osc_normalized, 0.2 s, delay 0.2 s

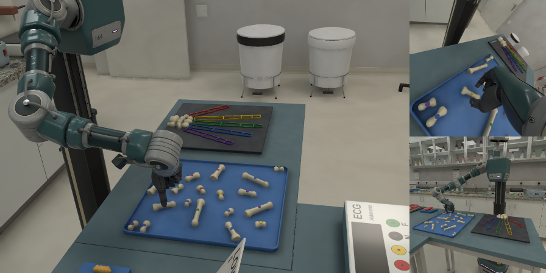R 471 -268 40, -1 -1 -100, -60 80 0, 17, tips 15 24 124, 15 69 126, 6 44 74, -10 40 66, -22 39 59. Base. Camera 1037 -984 687, -45 76 -47, 87 48 -6

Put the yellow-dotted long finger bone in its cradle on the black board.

[0.000, 0.000, -0.030, 0.000, 0.000, 0.000, 0.64, 0.000, 0.000, 0.000, 0.000, 0.000, 0.000, 0.000, 0.000, 0.000, 0.000, 0.000, 0.000, 0.000, 0.000, 0.000, 0.000, 0.000, 0.000]
